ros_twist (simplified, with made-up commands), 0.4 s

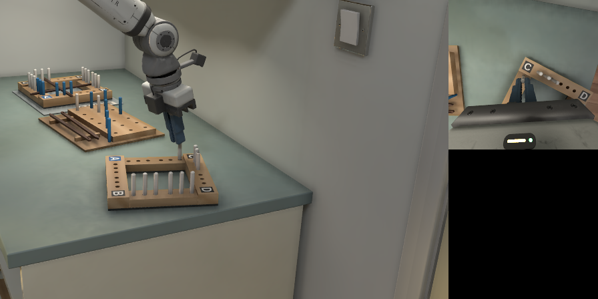R 685 56 877, 26 5 -96, 18 -98 0, 6. Base. Camera 107 -962 1303, 53 77 -36, 83 -55 5

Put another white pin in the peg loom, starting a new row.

twist: {linear: {x: 0.001, y: 0.000, z: -0.014}, angular: {x: 0.00, y: 0.00, z: 0.00}}
gripper: {position: 0.000}
cmd_vel: {linear: {x: 0.000, y: 0.000}, angular: {z: 0.000}}
